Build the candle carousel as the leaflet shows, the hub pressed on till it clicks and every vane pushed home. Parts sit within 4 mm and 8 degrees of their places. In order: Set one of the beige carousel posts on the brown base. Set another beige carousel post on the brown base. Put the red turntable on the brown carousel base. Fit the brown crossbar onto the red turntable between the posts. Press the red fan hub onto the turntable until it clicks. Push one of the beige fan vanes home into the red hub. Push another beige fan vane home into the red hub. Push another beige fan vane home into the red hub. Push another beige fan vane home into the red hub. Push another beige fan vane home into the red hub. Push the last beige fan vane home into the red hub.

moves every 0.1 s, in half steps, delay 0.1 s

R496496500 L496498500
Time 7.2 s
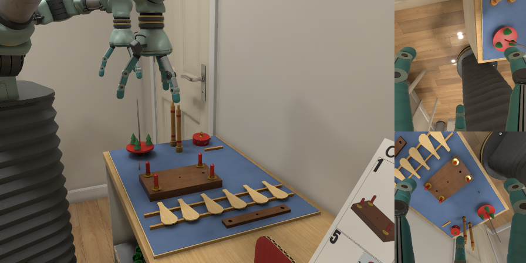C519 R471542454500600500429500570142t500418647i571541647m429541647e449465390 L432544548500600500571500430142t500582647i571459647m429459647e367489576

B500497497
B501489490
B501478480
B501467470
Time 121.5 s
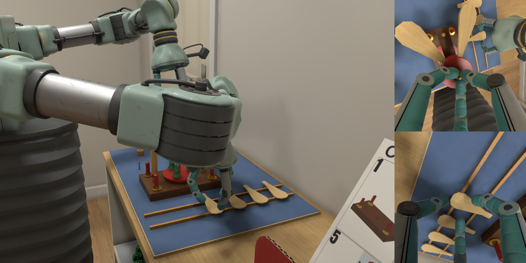C519 R509597422500600500460500592043t500471646i526514646m474515646e497530353 L486550458519596477560471426007t500509645i511495646m488494646e436506529

hold
hold
R497510501
R497520501
R500532500
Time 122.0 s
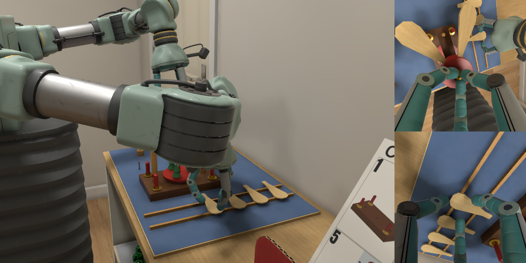C519 R509598422500600500460500592043t500471646i526514646m474515646e497531353 L486550458519596477560471426007t500509645i511495646m488494646e436506529

R500532500
R500524500500500500500
hold
hold
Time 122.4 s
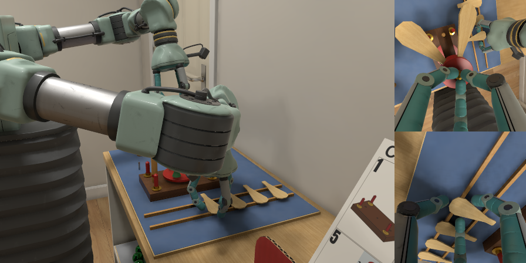C519 R509603422500600500460500592043t500471646i526514646m474515646e497534353 L486550458519596477560471426007t500509645i511495646m488494646e436506529

hold
Li496500499m505502498
hold
Rt500503500i497499500m503499500
Ri496498500m503498500
Rt500504500m503498500
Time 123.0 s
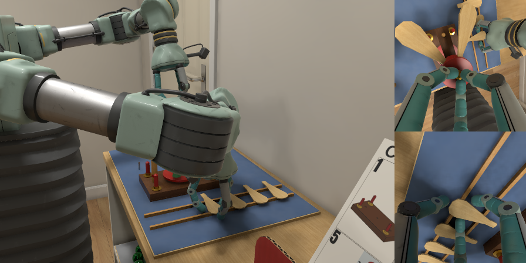C519 R509603422500600500460500592039t500473646i524514646m476514646e497534353 L486550458519596477560471426007t500509645i511495646m488495646e436506529

Rt500504500i496498500m503498500
Ri500501500m500501500
Rt500499500i498499499m502500499
Rt500503499i494496498m506497498
Rt500506498i489494496m510494496
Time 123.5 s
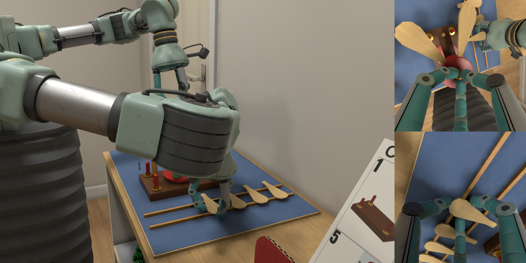C519 R509603422500600500460500592036t500475646i523513646m476514646e497534353 L486550458519596477560471426007t500509645i511495646m488495646e436506529

R497496501t500508497i489494495m511494496
R497486501
R496468500
R494440499501498494500
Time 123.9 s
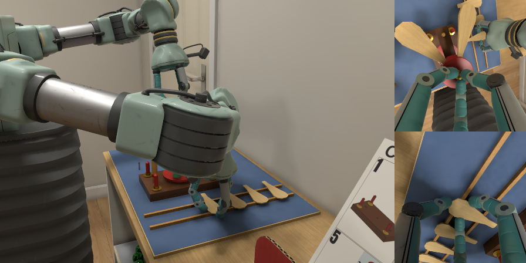C519 R509602422500600500460500592033t500476646i521512646m477512646e497533353 L486550458519596477560471426007t500509645i511495646m488495646e436506529

R489412500501498487500
R483388499504496476500
R476374500507494466500
R472366498508492458500
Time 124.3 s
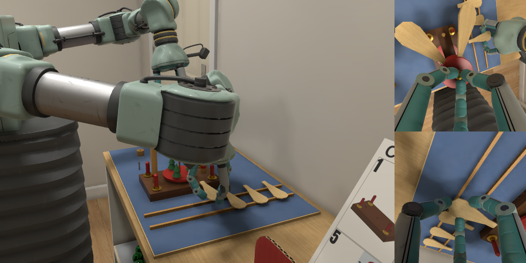C519 R508589422508600502459502591033t500476646i521512646m477512646e497524350 L486550458519596477560471426007t500509645i511495646m488495646e436506529

R470362499508492453500
R468360499509492451500
R467364500509492451500i489496496
R467380509506492457500
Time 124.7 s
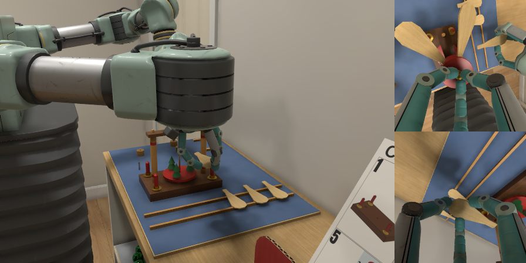C519 R504568422532594507456508589033t500476646i521512646m477512646e497511349 L486550458519596477560471426007t500509645i511495646m488495646e436506529

R467402520506494463500e500422535
R468438536503496473500
R470470548
R474494548t500506498m512496496
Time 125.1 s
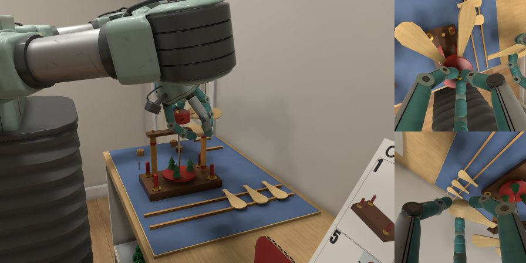C519 R500554425549586511455514588033t500476646i521512646m477512646e498501355 L486550458519596477560471426007t500509645i511495646m488495646e436506529

R480502539
R487502525
hold
hold
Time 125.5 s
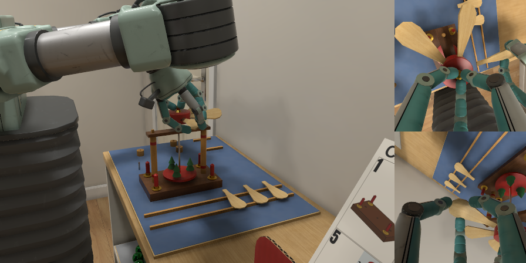C519 R498554431551585511455515588033t500476646i521512646m477513646e498500362 L486550458519596477560470426007t500509645i511495646m488495646e436506529

hold
hold
R497498503501500498500
R494498504501504498500
R490498507
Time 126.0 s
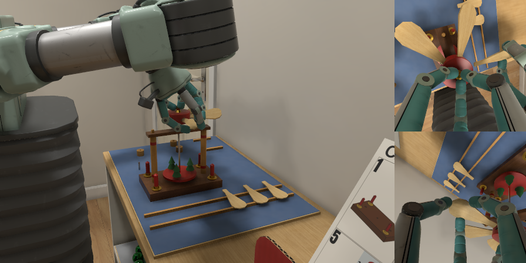C519 R497554431551585512455515588033t500476646i521512646m477513646e499500363 L486550458519596477560470426007t500509645i511495646m488495646e436506529

R490498508500504500500
R488498512
R490498513500502500500
R490500513
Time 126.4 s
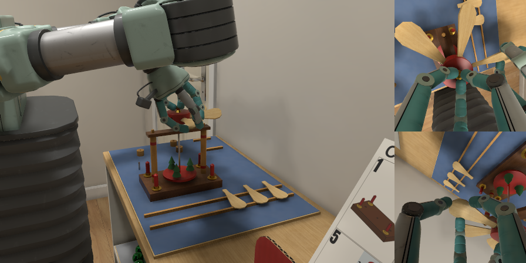C519 R496554433551585511457515589033t500476646i521512646m477513646e499500366 L486550458519596477560470426007t500509645i511495646m488495646e436506529

R492500514
R491500516
R491500516
R492500514
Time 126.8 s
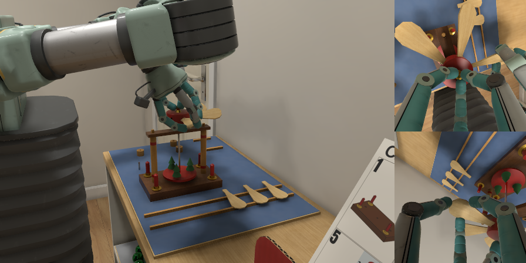C519 R495554435552585511457515589033t500476646i521512646m477513646e499500368 L486550458519596477560470426007t500509645i511495646m488495646e436506529

R492500512
R493500510
hold
Lt499498499i496501498m505501498
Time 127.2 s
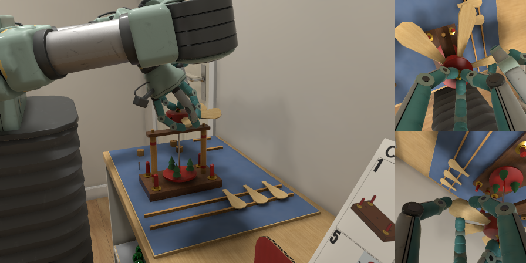C519 R494555437552585510458515589033t500476646i521512646m478512646e499500371 L486550458519596477561471426007t500509645i511494646m488494646e436506529

Lt499498499
Lt499498499
Lt499498499
hold
R501496503500494500500
R506498505500486500500
R516498509500474500500
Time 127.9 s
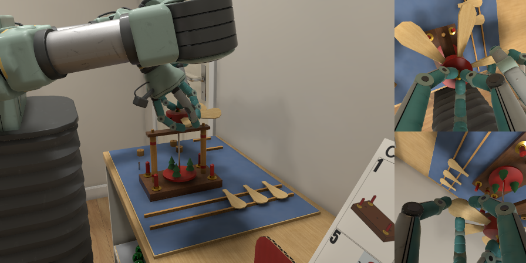C519 R494555437551585511457515589033t500476646i521512646m478512646e499500370 L485550458519596477561471426007t500509645i512494646m489494646e436506529

R525498513500462500500 L499502497
R530498516500452500500 Li495502498m505502497
R533498519501448498500
R532498521501446498500
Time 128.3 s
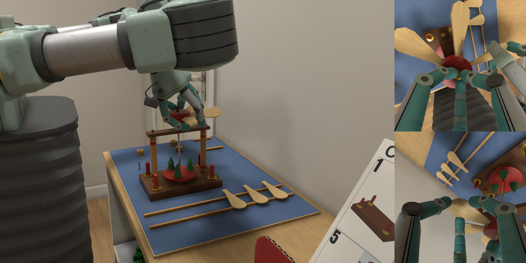C519 R498555439548585520440515579033t500475646i521512646m478512646e499504363 L486550458519596477561471426007t500508645i512493646m489494646e436506529

R531498525501446498500 Li495503498m505501498
R527496528502446501500 Lt499499500
R526496529502448501500 Lt499499500i495504498m506500498
R524498530502448501500e497522472 Lt499499500m506499498
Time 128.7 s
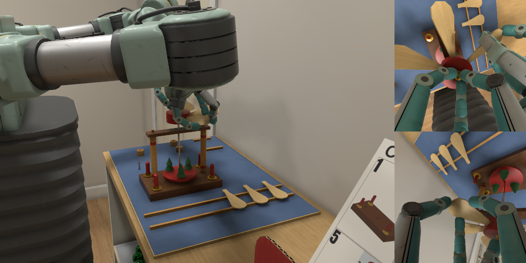C519 R503555443540585533420515559033t500476646i521512646m478512646e499508356 L486551458519596477561471426008t500509645i512493646m488496645e436506529

R521498531501448498500 Lt499499499
R517498534501446498500
R517498536501446498500i489497496m512497495 Li494505497m506498499
R513496539500448500500 Lt499499500
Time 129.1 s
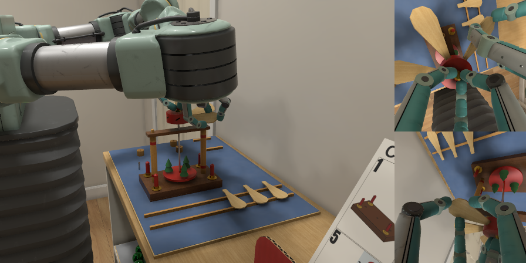C519 R506555449530585543407515534033t500476646i521512646m477512646e498510354 L486551458519596477561471426008t500509645i512493647m488496645e436506529

R511496540500448500500 L498500499t499499500
R507496538500450500500 Lt499499500m506498498
R505498533503456499500 Lt499499500
R502498525503468499500 Lt499499500
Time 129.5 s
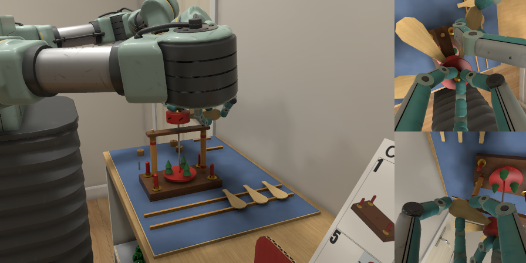C519 R508555455516585549401515508033t500476646i521512646m477513646e499512356 L486551457519596477561471426008t500509645i512494647m488494646e437506529

R500498515503480499500 Li494503497m506500498
L496498500t499499499
Lt499499499
Lt499499499i494503497
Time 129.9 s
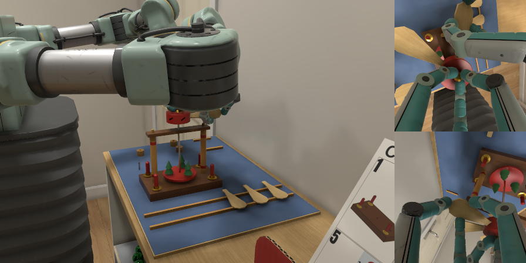C519 R509555457511585552401515496033t500476646i521512646m477513646e499513357 L486551457519596477560471426008t500509645i512494647m488493646e437506529

Lt499499499m506501497
hold
Rt500503499i495498498m507498498
Rt500499500i499500500m500499500
Rt500498500i501501500m499501500 Lt499498500
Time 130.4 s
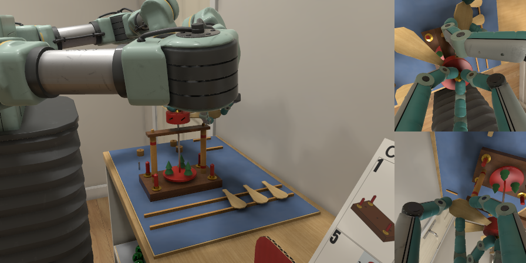C519 R509555457511585552401515496035t500475646i522513646m476513646e499513357 L486551458519596477561471426008t500509645i512495646m488494646e437506529

Rt500497500i502501500m498501500 Lt499498500i494502497
Ri502501500m498501500
Rm499501500 Lt499499499
Rm501500500 Lt499499499
R496496500 Lt499499499
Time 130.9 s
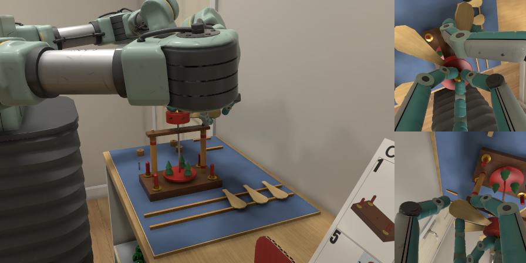C519 R509555457511585552401515496040t500473646i524514646m474514646e499513357 L486551458519596477560471426008t500509645i512494646m488493646e437506529

R496492498 Lt499499500
R496486494t500499500 Lt499499500m505502498
R498476484497502501500t500498500i501501500m499501500 Lt499499500
R501466474497504501500
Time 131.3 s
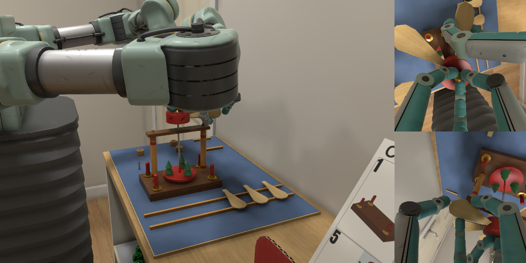C519 R508554457511585552401515496039t500473646i524514646m476514646e499513356 L486551458519596477560471426008t500509645i512494646m488493646e437506529

R508462462496512505500 Lt499498499i494501497
R515466452492522507500i501500500 Lt499498499
R523478444489532510500t500499500 Lt499498499
R530488439487538514500
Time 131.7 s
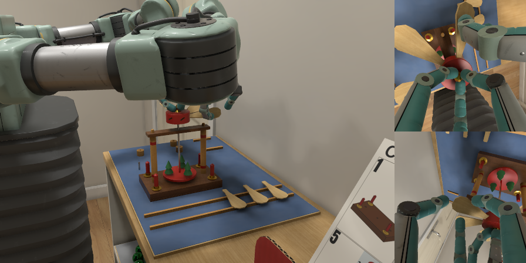C519 R510549451512586549401512503042t500471646i525515646m475515646e498508352 L486551457519596477560471426008t500509645i512494646m488493646e437506529

R531504442484542515500
R528520447484546517500
R523538458484546517500
R517554468484546517500
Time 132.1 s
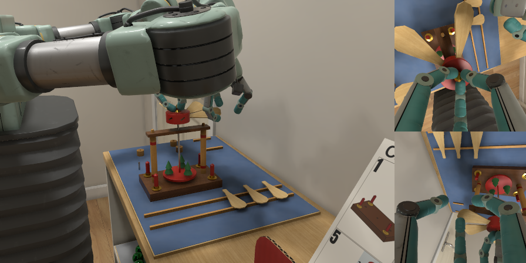C519 R515550442515590541403506521043t500470646i526515646m475515646e497507350 L486551457519596477560471426008t500509645i512494646m488493646e437506529

R513564475484546517500
R512570479484546517500
R509572480484548517500e507520523
R511574481484548517500
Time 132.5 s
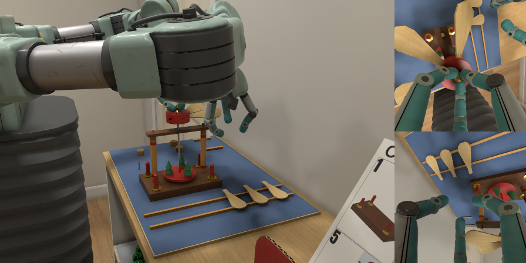C519 R518561437514595528412499547043t500470646i526515646m475515646e498510352 L486551457519596477560471426008t500509645i512494646m488493646e437506529

R511574481484548517500 Li494501498
R511574481484546515500
R511574481484546515500
R510574478484546517500
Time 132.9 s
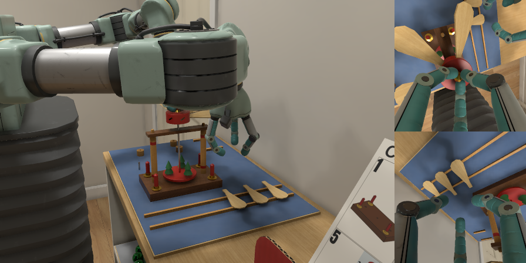C519 R520573434511598516427497568043t500470646i526515646m475515646e499514355 L486551457519596477560471426008t500509645i512494646m488493646e437506529

R510574478484546517500 Lt499499499
R511574481484546517500 Lt499499499
R510574483485542513500
R508574486488534512500
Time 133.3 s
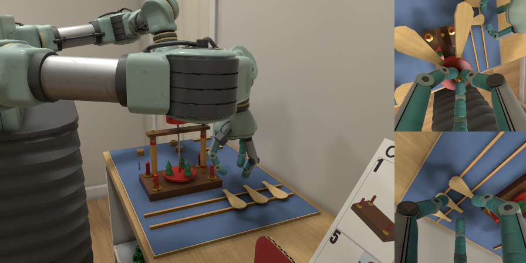C519 R522585430504600506446497584043t500470646i526515646m475515646e500520360 L486551457519596477560471426008t500509645i511494646m488493646e437506529

R503566488490526508500
R501552492
R500536496
Lm505503498
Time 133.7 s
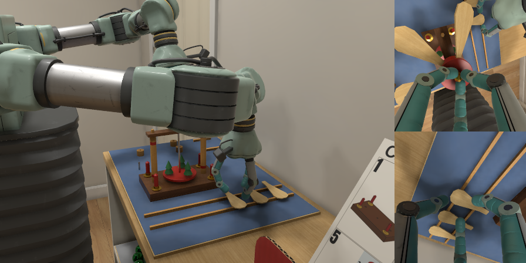C519 R523595428500600500459500591043t500470646i526515646m475515646e500525362 L486551458519596477560471426008t500509645i511494646m488493646e437506529

hold
hold
Lm506502497
hold
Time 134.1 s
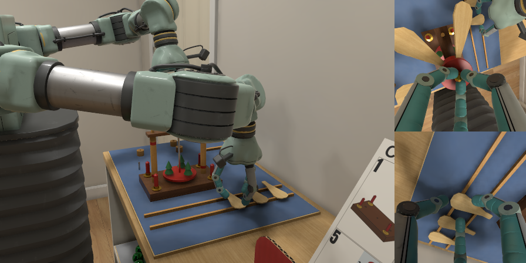C519 R523597428500600500459500591043t500470646i526515646m475515646e500526362 L486551458519596477560471426008t500509645i511494646m488494646e437506529

hold
R497508501
R496520500
R496530500500502500500
R496532500
R498524499
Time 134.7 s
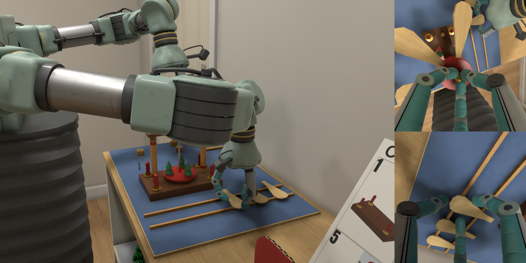C519 R523601428500600500459500591043t500470646i526515646m475515646e499528363 L486551458519596477560471426008t500509645i511494646m488494646e437506529

hold
hold
hold
hold
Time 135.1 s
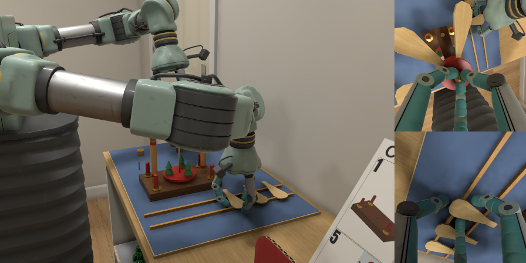C519 R523603428500600500460500592043t500470646i526515646m475515646e499530363 L486551458519596477560471426008t500509645i511494646m488494646e437506529

Rt500503500i497498500m503498500
Ri496498500m504498500
Rt500503500i496498500
Rt500503500i496498500m501499500
Rt500503501i501500500m499500500
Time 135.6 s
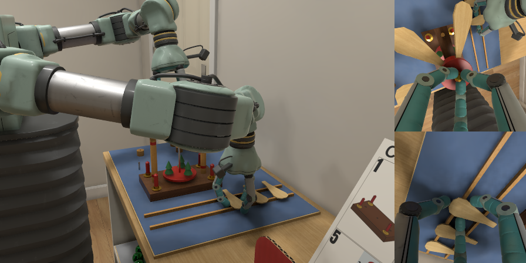C519 R523603428500600500460500592037t500474646i523513647m477513647e499530363 L486551457519596477560471426008t500509645i511494646m488494646e437506529

Rt500503501
Rt500501500i496498499m504498499
Rt500503498i491495497m508496497
Rt500506496i487493495m512494495
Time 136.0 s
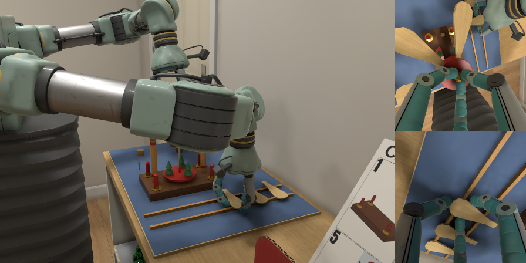C519 R523603428500600500460500592035t500476646i522512647m477512646e499530363 L486551457519596477560471426008t500509645i511494646m488494646e437506529

Rt500507497
R497494501m511495496
R497484501
R496468500501500498500
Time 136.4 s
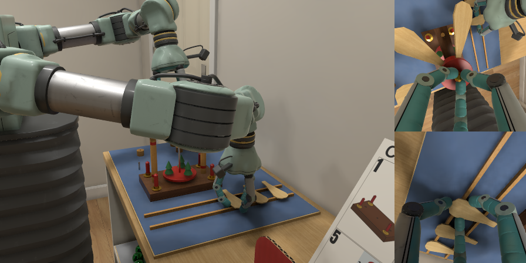C519 R523603428500600500460500592033t500477645i522511646m477512646e499529363 L486551457519596477560471426008t500509645i511494646m488494646e437506529

R487438499503498493500 Lt499499500i495502498
R478412495504496486500
R462386492504494476500
R447374487507492466500 Lm507502497
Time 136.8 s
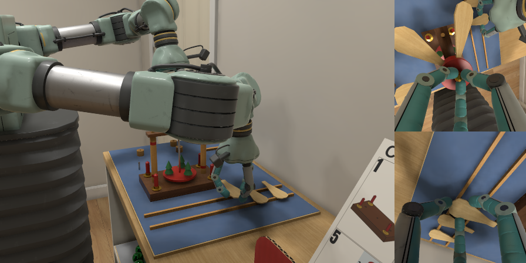C519 R521592427505600502458501591033t500477645i522511646m477512646e499523359 L486551458519596477560471426008t500510646i511494646m488494646e437506529

R435366484508492458500
R429364483508490453500
R427362482509490451500 Lm506502497
R426366484508490453500
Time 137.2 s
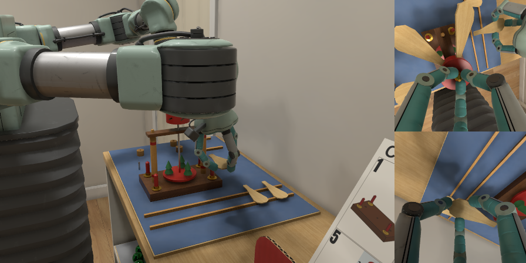C519 R513574425526596506455506589033t500477645i522511646m477512646e498514352 L486551457519596477560471426008t500510646i512495646m488494646e437506529

R429380492506490457500e489414500
R434402505506492463500e493422521
R443438525503494473500
R453468540503496484500 Lm506503497
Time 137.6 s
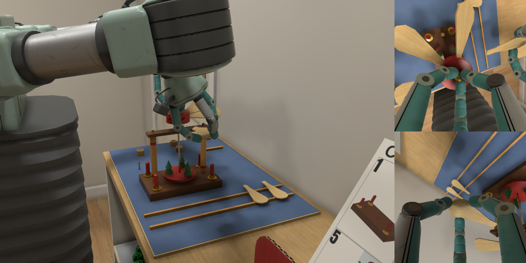C519 R502554425548587512453514587033t500477645i522511646m477512646e496499352 L486551457519596477560471426008t500510646i512495646m488494646e437506529

R466492546501498492500 Li494501497
R476502539
hold
R491502511 Li495501498m506502497
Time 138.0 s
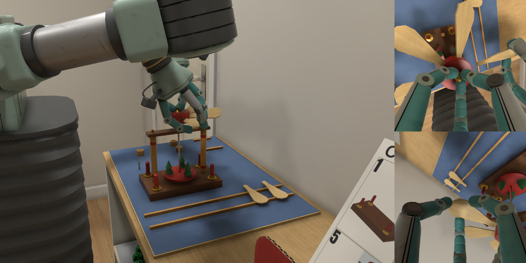C519 R498554431551585513453515587033t500477645i522511646m477512646e498497361 L486551458519596477560471426008t500510646i512495646m488494646e437506529

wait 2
R497498501
hold
Rt500505498m510494496
R497496503501500503500
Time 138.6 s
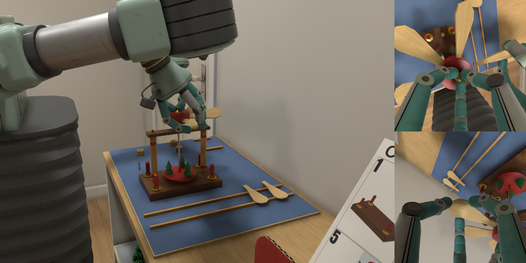C519 R498554432551585513453515587033t500477645i522511646m477512646e498497362 L486551458519596477560471426008t500510646i512495646m488494646e437506529

R495494506500502504500
R493496510 Lt499498499
R492496512
R490498513
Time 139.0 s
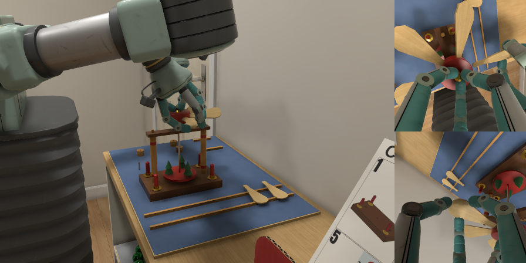C519 R497554433550586513453514587033t500476646i522511646m477511646e498497363 L486551457519596477560471426008t500510645i512494646m488494646e437506529

R490498513
R489500515
R492500514
R492500514
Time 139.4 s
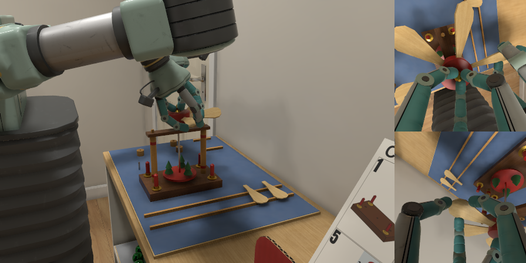C519 R496554435549586513453514587033t500476646i522511646m477511646e498497366 L486551458519596477560471426008t500510645i512494646m488494646e437506529

R490500513
R490500513 Li495501498
R491500511
hold
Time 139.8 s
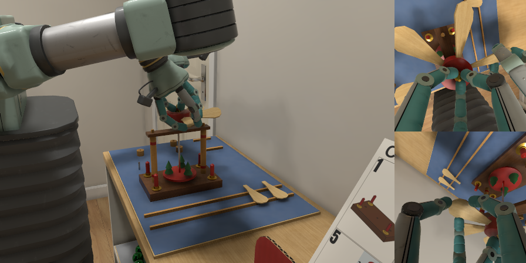C519 R495555437549586513453514587033t500476646i522511646m477511646e498497368 L486551458519596477560471426008t500509645i512494646m488494646e437506529

hold
hold
Li494501498m505503497
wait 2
R505496504500490500500 Lm506504497
R512496508500480500500
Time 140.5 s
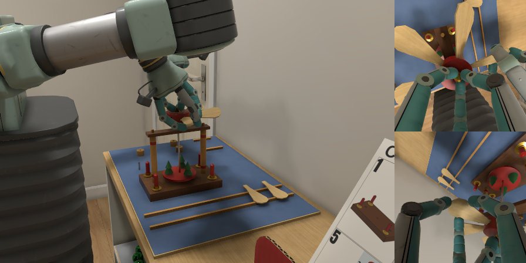C519 R495555438549586513453514587033t500475646i522511646m477510646e498497369 L486551458519596477560471426008t500509645i512494646m488493646e436506529

R521496512500468500500
R527498514501460498500
R529498518501454498500 Lm506503497
R531498518500450500500
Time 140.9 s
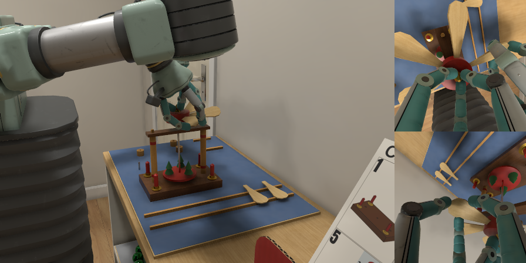C519 R498555439547586519442514580033t500475646i522510646m477510646e498499365 L486551458519596477560471426008t500509645i511493646m487494646e436506529

R530498522502448501500 L498496499t499499500m507502497
R529496524502448501500 Lt499499500i496504498
R525496527503450499500e497520468 Li496504497
R524496529501450498500t500506498i489495495m510496496 Lt499498499m507501497
